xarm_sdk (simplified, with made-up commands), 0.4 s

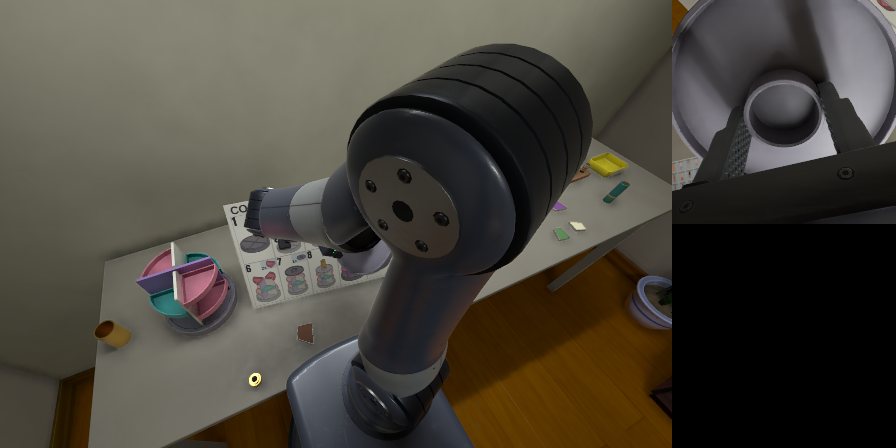R 319 -60 272, 1 -75 -66, 100 3 -2, 53. Base. Camera 10 127 760, 57 -25 -78, -39 -92 0
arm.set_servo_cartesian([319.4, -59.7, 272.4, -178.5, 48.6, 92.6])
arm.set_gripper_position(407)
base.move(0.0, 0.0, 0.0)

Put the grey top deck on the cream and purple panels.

arm.set_servo_cartesian([319.3, -62.2, 272.5, -178.5, 48.6, 92.6])
arm.set_gripper_position(330)
base.move(-0.1, 13.9, 0.0)
